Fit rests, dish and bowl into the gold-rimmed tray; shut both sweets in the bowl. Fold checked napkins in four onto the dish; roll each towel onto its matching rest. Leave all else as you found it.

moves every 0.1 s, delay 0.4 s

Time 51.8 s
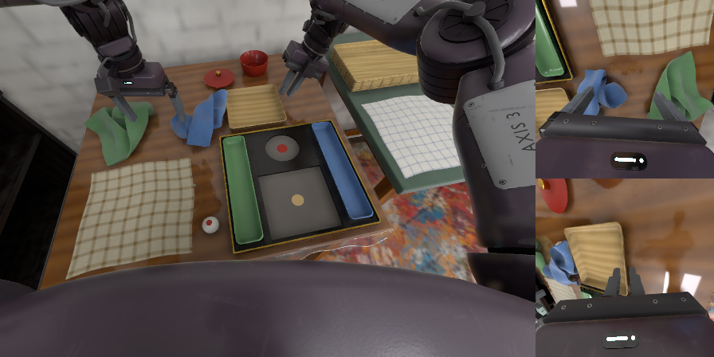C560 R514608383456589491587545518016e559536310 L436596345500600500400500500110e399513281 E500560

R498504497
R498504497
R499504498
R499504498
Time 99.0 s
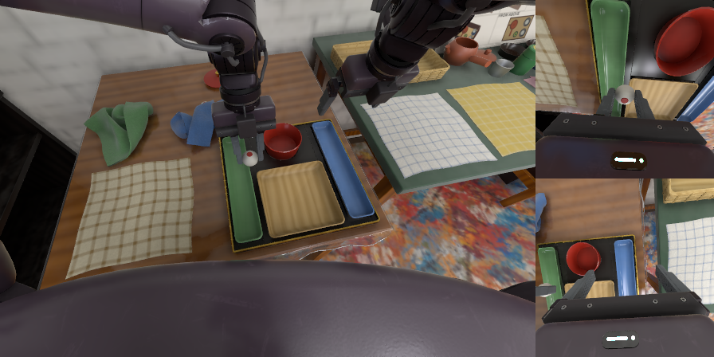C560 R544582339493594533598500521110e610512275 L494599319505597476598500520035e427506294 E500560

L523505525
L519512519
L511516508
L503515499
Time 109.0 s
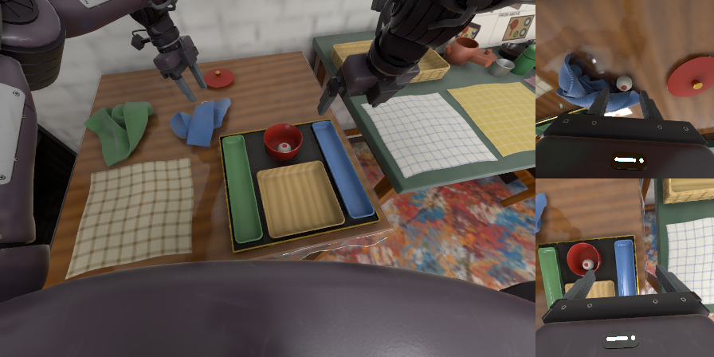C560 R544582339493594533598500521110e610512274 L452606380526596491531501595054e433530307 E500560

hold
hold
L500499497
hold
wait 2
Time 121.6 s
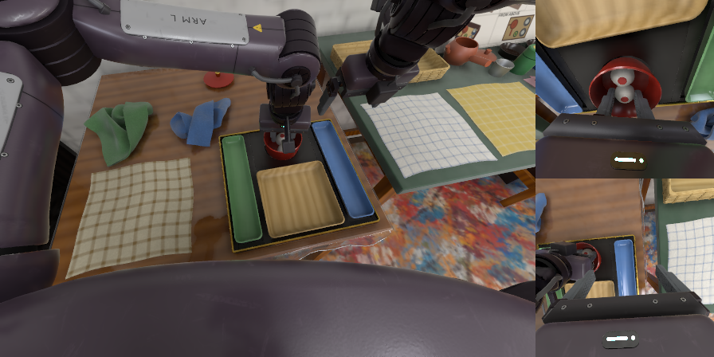C560 R544582339492594533598501521110e610512274 L511615346502596527400500505035e442528308 E500560

hold
L500499499501500500508
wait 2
L499500500
hold
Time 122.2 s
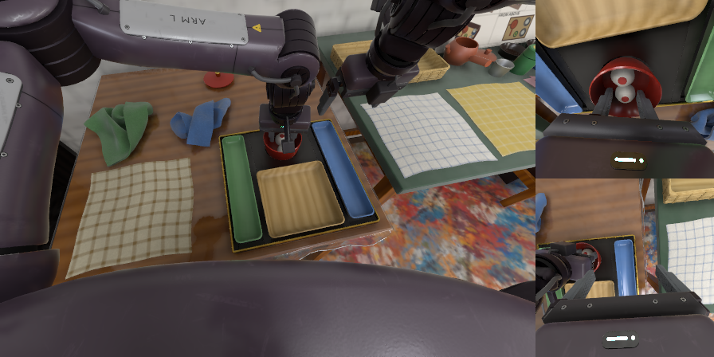C560 R544582339493594533598501521110e610512274 L512615346502596527400500505040e442528308 E500560

L499500499500500500497
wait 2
L499494498500500500508
L499488496e499500500
L499483494e497500500
L498480493e497500500
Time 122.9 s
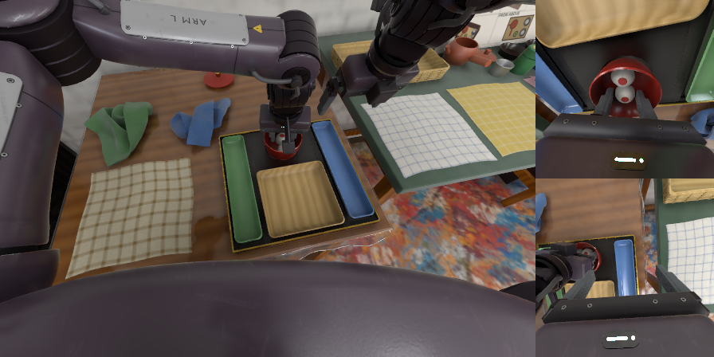C560 R544582339492594533598501521110e610512275 L512615346502596528400500505041e442528308 E500560

L499477493e496498499
L499478493e498498499
L499483495e500499500
L499488496
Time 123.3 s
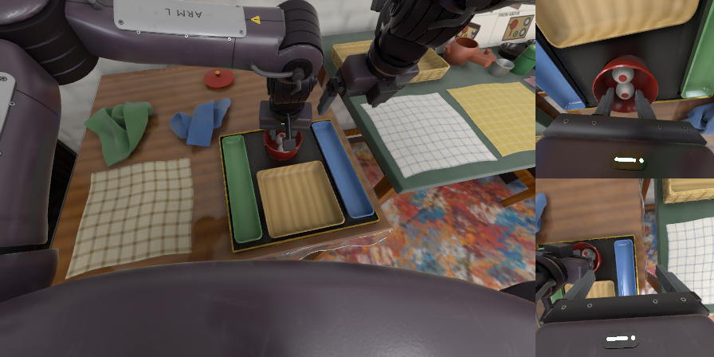C560 R544582339492594533598501521110e610512274 L512611344502596528400500505038e441528308 E500560

hold
L499498499
hold
hold
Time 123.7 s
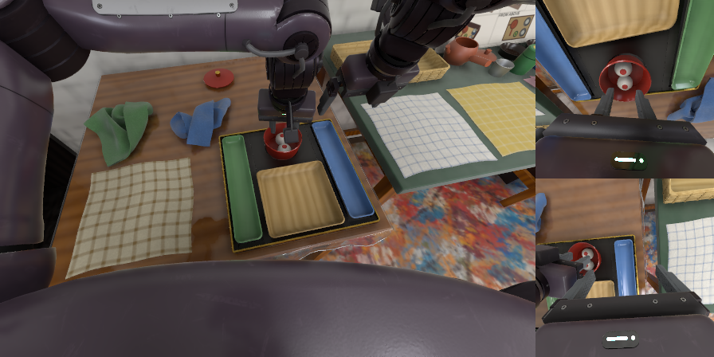C560 R544582339492594533598501521110e610512275 L511602342502596528400500505039e440527308 E500560

L497499502500504502497e501495498
L493498506500509503496e500487495
L491496510501513504500e499480492
L488496513501516505500e500477490
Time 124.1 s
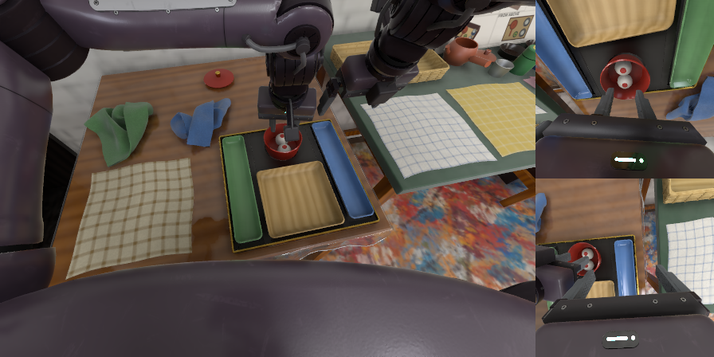C560 R544582339492594533598501521110e610512275 L511601342502596528400500505039e440527307 E500560

L487496514501517506500e501479490
L487496514501518506500e500487494
L488496513501518507500
L487496514501517507500
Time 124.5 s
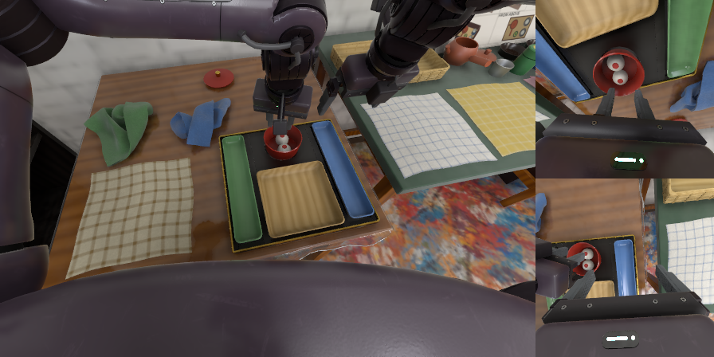C560 R544582339493594533598501521110e610512274 L509600345501596528402495520035e439521305 E500560

L488496514501517506500
L488496513501518506500
L487497513500518507500
L488497513500517507500
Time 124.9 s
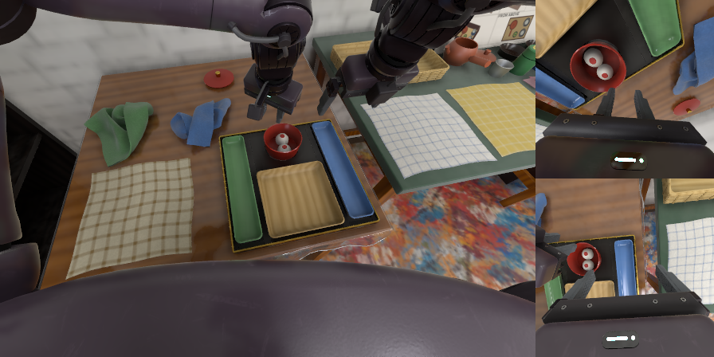C560 R544582339493594533598501521110e610512275 L503599352499596530412484546035e439514302 E500560

L488496514501517507500
L488496514501518507500
L487496513500518507500
L487497513500517507500
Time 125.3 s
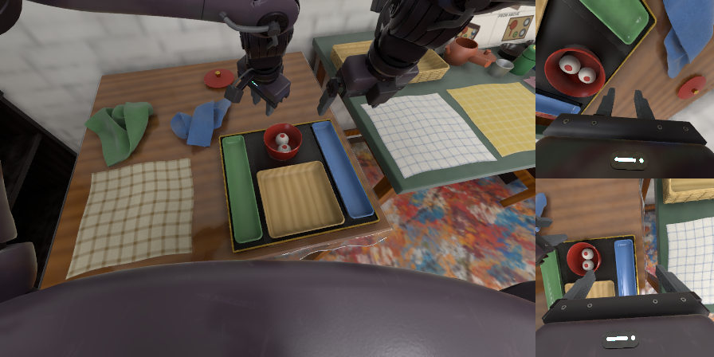C560 R544582339493594533598501521110e610512275 L498598358497595530430476567035e438513301 E500560

L488497514500517507500
L488497514500517507500
L488497514500517507500
L487498514500518507500
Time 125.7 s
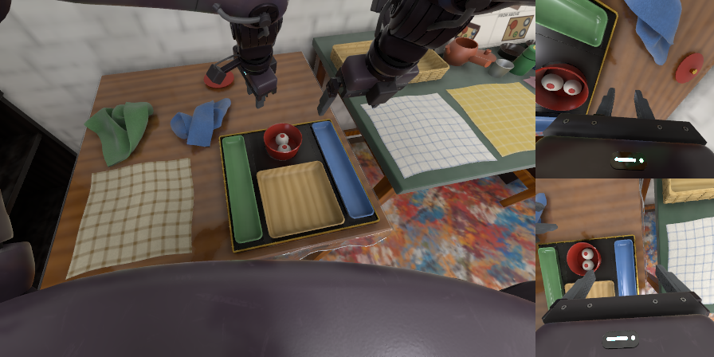C560 R544582339493594533598501521110e610512275 L493596364495595532453470583035e438511300 E500560

L487499514500518507500
L488499514501517507500
L488500514501517507500e501505503
L488501515500517507500e499509505
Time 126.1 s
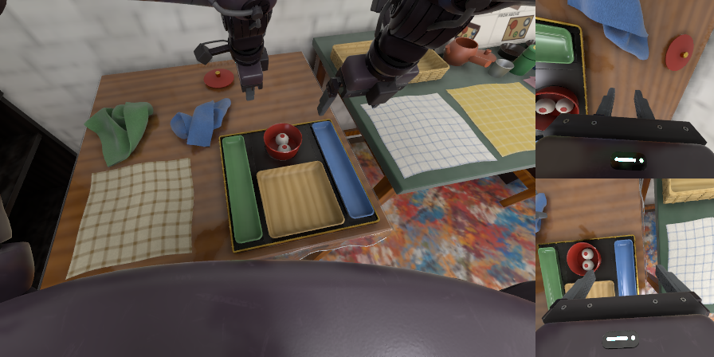C560 R544582339493594533598501521110e610512274 L488595371494594533480467592035e439510300 E500560

L487502515500517507500e498512506
L488502515501517507500e498511506
L488503515501517507500e500510506
L488503516500518507500e500511506
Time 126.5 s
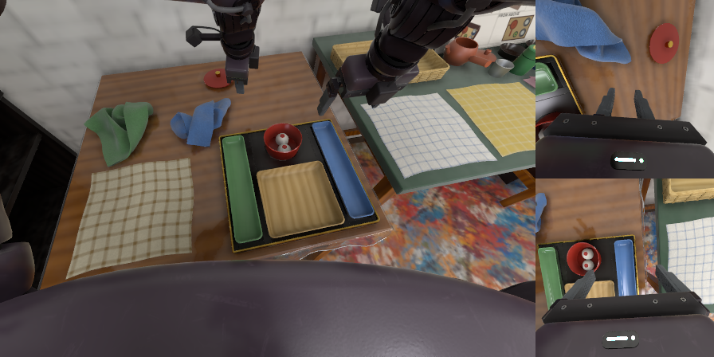C560 R544582339493594533598501521110e610512275 L483595378493593535509466593035e439510300 E500560

L488504515500518507500e500512506
L488504515501517508500e500512506
L487504515501517508500e500512506
L488503515501517508500e501512506
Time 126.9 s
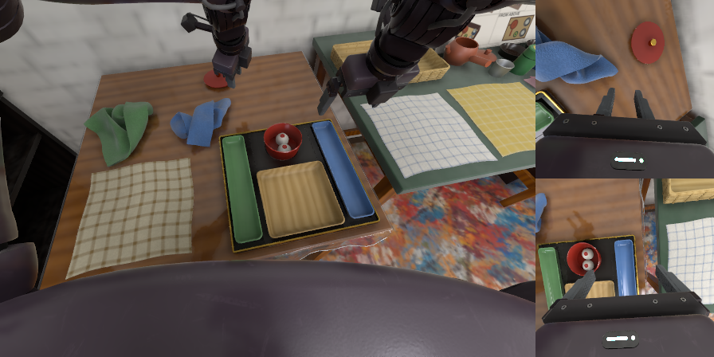C560 R544582339493594533598501521110e610512274 L478597385492592537537468587035e438514302 E500560

L488504515501517508500e502513506
L488503516500517508500e503514506
L487504516500517508500e503514506
L488504515501517508500e503513506
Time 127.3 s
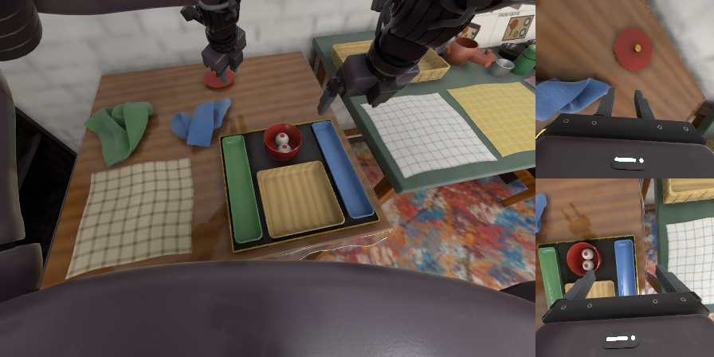C560 R544582339493594533598501521110e610512274 L473599392491591540562474574035e437519304 E500560

L488504515501517508500e503513505
L488503515500517508500e507511505
L488503515500517509500e508513505
L489503515501516509500e507516505
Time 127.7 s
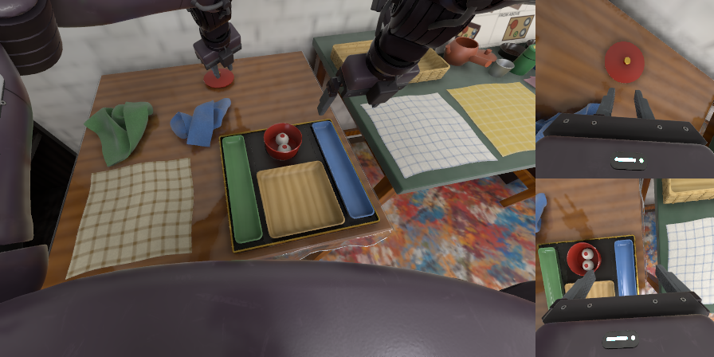C560 R544582339493594533598501521110e610512274 L467601400491590542582483555035e437524306 E500560

L491503511501512507500e506514504
L494501507500508504500e507510503
L496499503500505502500
hold
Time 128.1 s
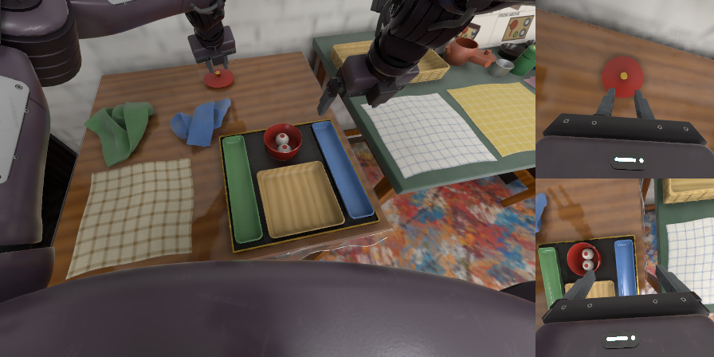C560 R544582339493594533598501521110e610512274 L462603407490589545595494532035e439528308 E500560

hold
hold
hold
hold
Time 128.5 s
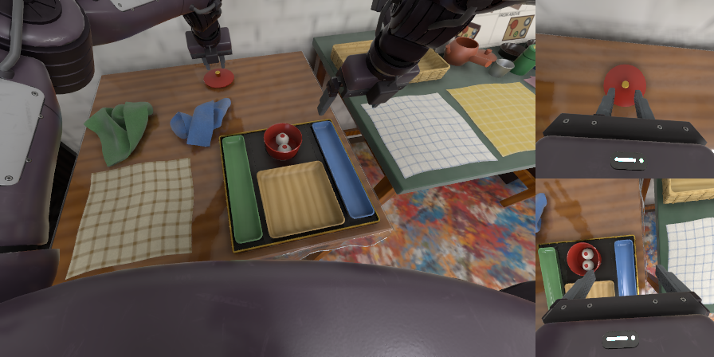C560 R544582339493594533598501521110e610512274 L460604410490588546598500521035e440531309 E500560

L500500498
hold
hold
L499500498
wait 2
L499501499
L499503501
L499504501
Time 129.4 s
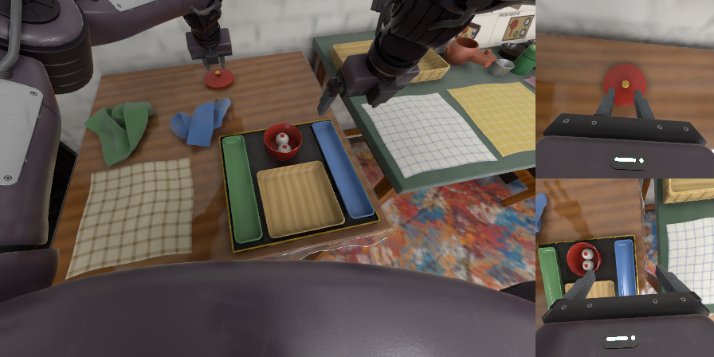C560 R544582339493594533598501521110e610512274 L460604410490588546598500521035e440531309 E500560

L500504501
L499504501
L498504501
L498504501
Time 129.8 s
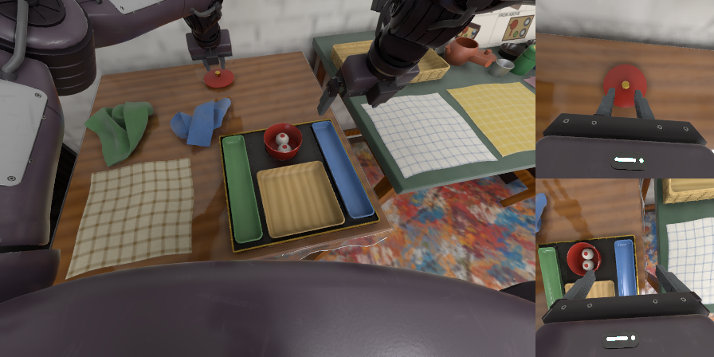C560 R544582339493594533598501521110e610512274 L460605411490588546598500521035e440532309 E500560

L499505501
L499504501
L499504501
L499504501
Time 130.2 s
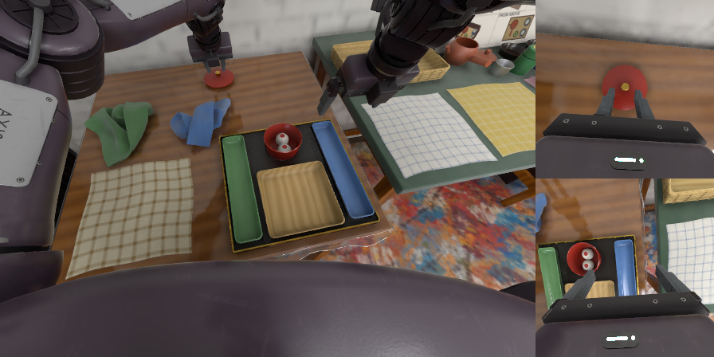C560 R544582339493594533598501521110e610512274 L460607412491588546598500521035e441534309 E500560

L499505501
L499504501
L499503501
L499503501
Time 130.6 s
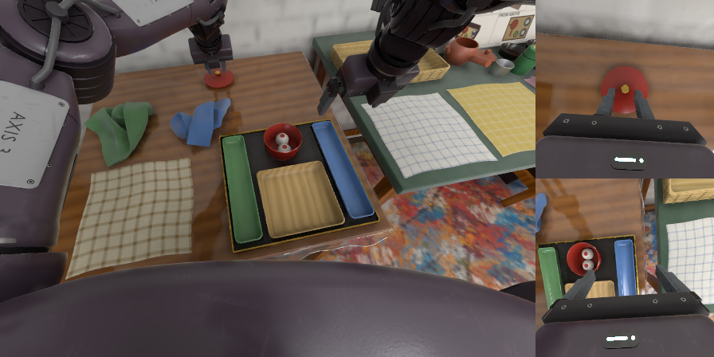C560 R544582339493594533598501521110e610512274 L460609413490588546598500521035e443536310 E500560

L499505500
L498505500
L498504501
L499503500
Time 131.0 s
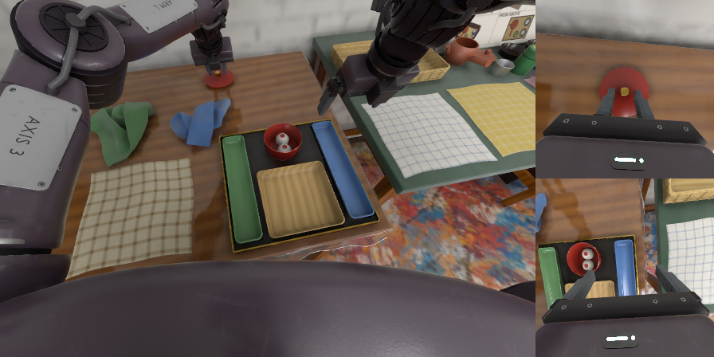C560 R544582339493594533598501521110e610512274 L460611414490588546598500521035e445539310 E500560

hold
hold
hold
hold
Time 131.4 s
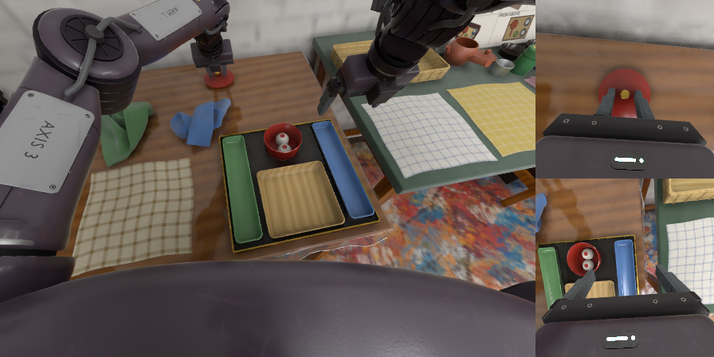C560 R544582339493594533598501521110e610512274 L460614415490588546598500521035e447541311 E500560

hold
L498499497
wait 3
L500499498500500500495
hold
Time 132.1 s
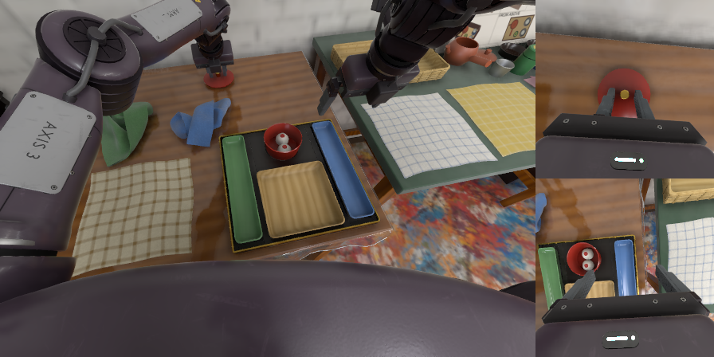C560 R544582339493594533598501521110e610512274 L459614415490588546598500521035e447542311 E500560

hold
hold
L498499497500499500495
hold
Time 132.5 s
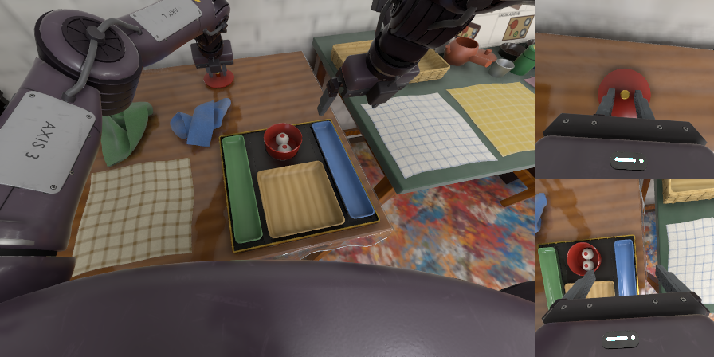C560 R544582339493594533598501521110e610512274 L460614415490588546598500521035e448542311 E500560

L499499498500500500495
hold
L500500497500500500495
hold
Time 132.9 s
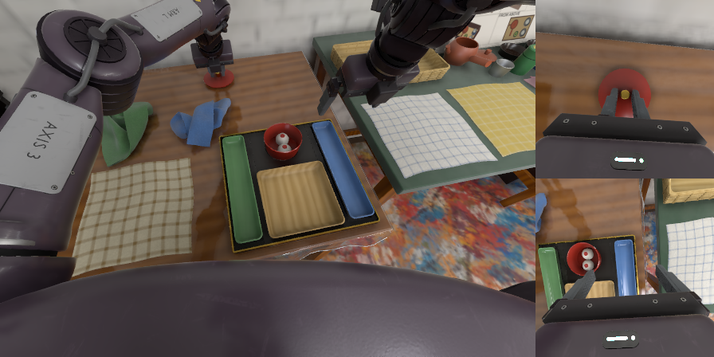C560 R544582339493594533598501521110e610512274 L459614415490588546598500522025e448542311 E500560

L499500497500500500495
hold
hold
hold
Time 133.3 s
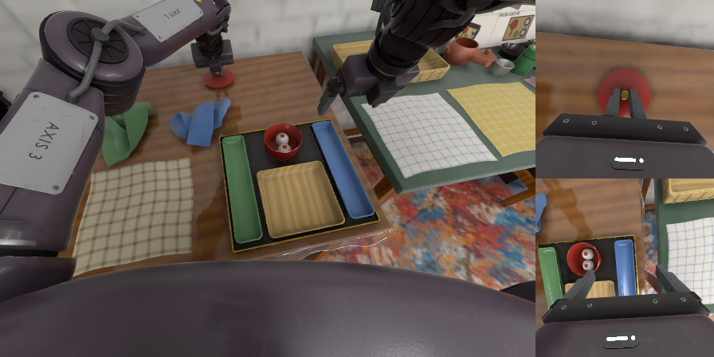C560 R544582339493594533598501521110e610512274 L459614415490588546598500521016e448542311 E500560

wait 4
L499491496
L500481494
L500471492
L502466489
L506467484
L510473479
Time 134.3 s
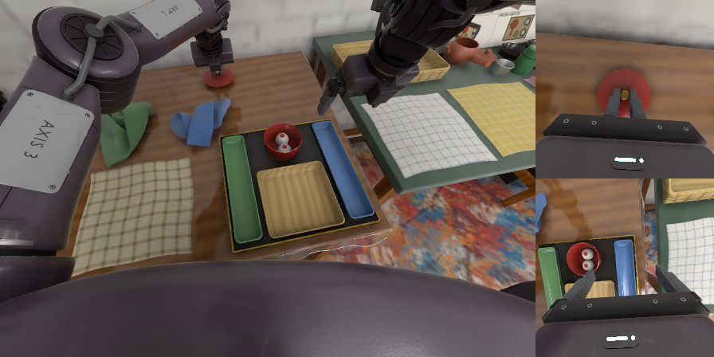C560 R544582339493594533598501521110e610512274 L459611415490588546598500521016e448541310 E500560

L515484474
L519492470
L520497469
L521498469
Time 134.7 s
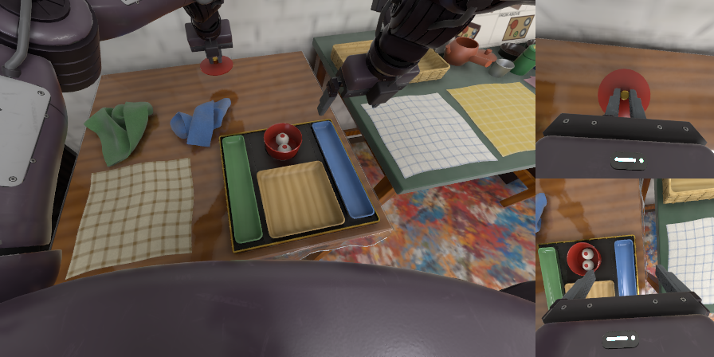C560 R544582339493594533598501521110e610512274 L462598410490588546598500521016e443531309 E500560

L521499469
L521499469
L521499469
L522499469e504492497
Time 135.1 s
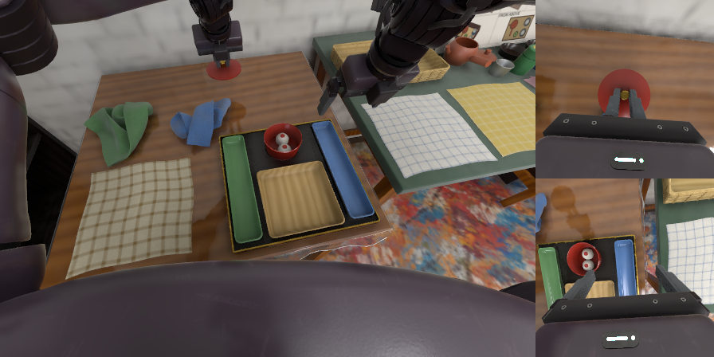C560 R544582339492594533598501521110e610512274 L470595397490588546598500521016e435523306 E500560

L522499469
L521499469e508491497
L521499469e511488496
L521499469e514485494
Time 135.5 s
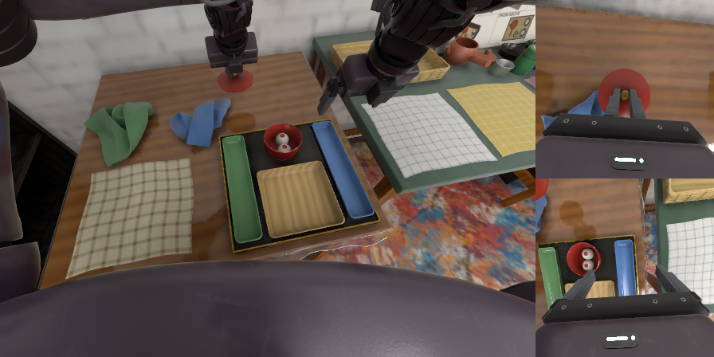C560 R544582339493594533598501521110e610512274 L480594384490588546598500521016e433520304 E500560

L521499469e515486494
L521499470e515489495
L521498470e517487493
L520498469e518488493
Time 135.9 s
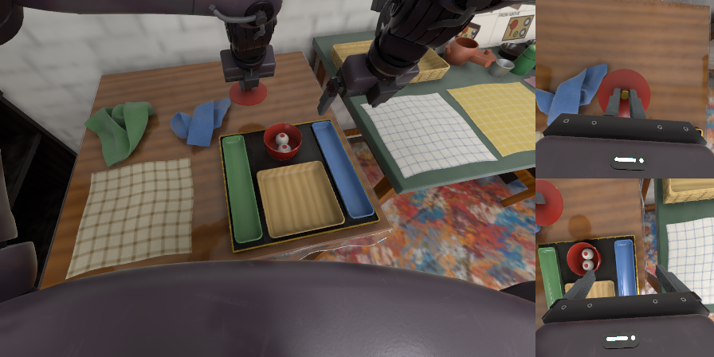C560 R544582339493594533598501521110e610512274 L490594371490588546598500521016e435515302 E500560

L521499469e518490493
L521500469e521488491
L520504470e520492493
L518508473
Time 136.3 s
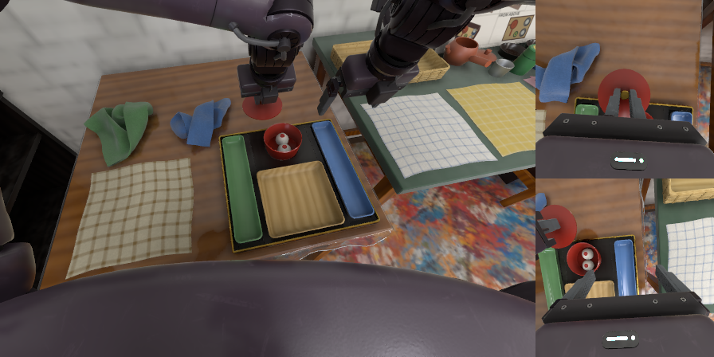C560 R544582339493594533598501521110e610512274 L499594358490588546598500521016e442509299 E500560

L512511480
L506512488
L502507494
hold
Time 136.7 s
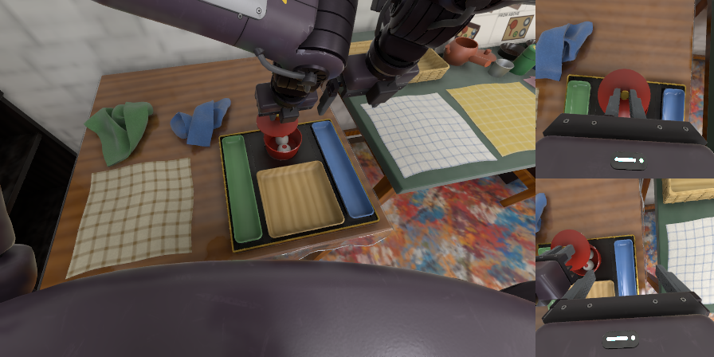C560 R544582339492594533598501521110e610512275 L508595345490588546598500521016e450504295 E500560

L499499499
L499499499500499500500
hold
hold
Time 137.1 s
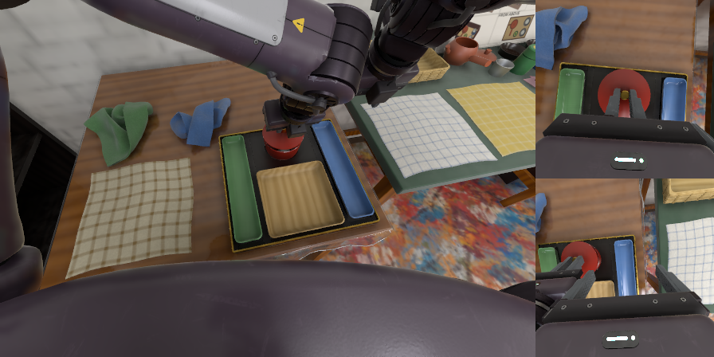C560 R544582339493594533598501521110e610512275 L511599341490588546598500521016e454505296 E500560

hold
hold
L499500500
L499500501
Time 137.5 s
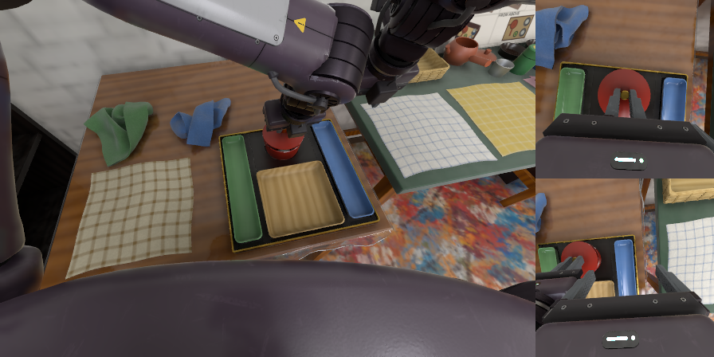C560 R544582339492594533598501521110e610512275 L511599340489588545597500522016e454505296 E500560

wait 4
L499500499
L499502499
L498503499
L498503499
L499503499
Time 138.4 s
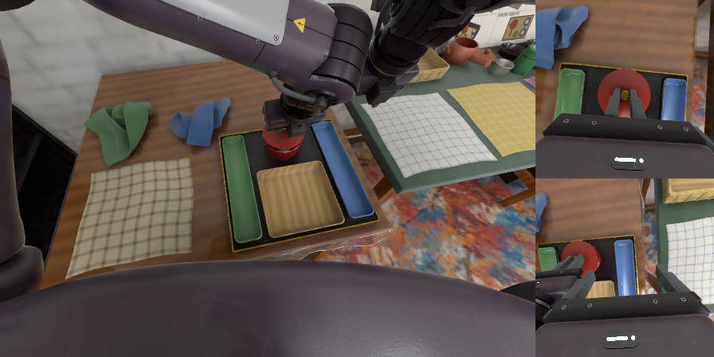C560 R544582339492594533598501521110e610512275 L511599341489588545598500522016e454506296 E500560

L500504499
L500504499
L499503499
L499503499
